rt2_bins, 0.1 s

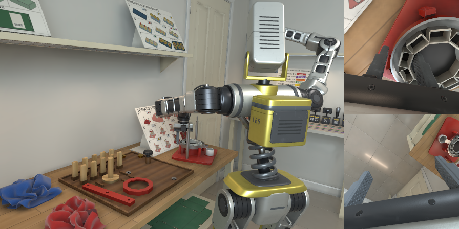R 378 -244 518, 0 0 -100, 0 100 0, 110. L 551 149 76, 0 0 -100, -25 -97 0, 45. Base. Camera -788 583 522, 95 -26 -20, -26 -97 4

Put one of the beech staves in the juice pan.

0 128 128 128 128 128 128 0 128 128 133 128 128 128 152 128 128 128
